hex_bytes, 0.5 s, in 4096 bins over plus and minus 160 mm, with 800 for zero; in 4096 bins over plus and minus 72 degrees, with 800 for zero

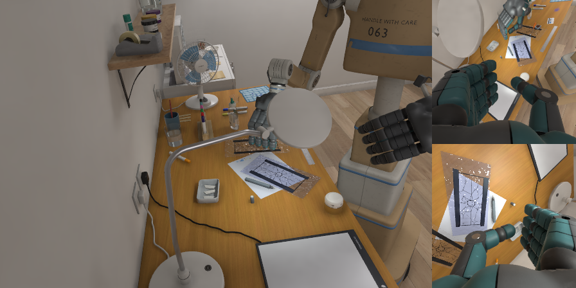R 128 673 1040, -23 91 -35, -50 -42 -75, 18, tips 0 11 165, 43 54 184, 14 54 184, -14 54 184, -43 54 184. L 374 498 710, -60 62 50, 76 26 59, 30, tips 0 30 180, 43 -27 183, 14 -27 183, -14 -27 183, -43 -27 183. Camera 882, -6 54 84, 99 11 0

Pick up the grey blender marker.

7F87BC884800800800E2780080080080080080080080080080080080080080080079582685D7FA802804CD2800800800800800800800800800800800800800800800
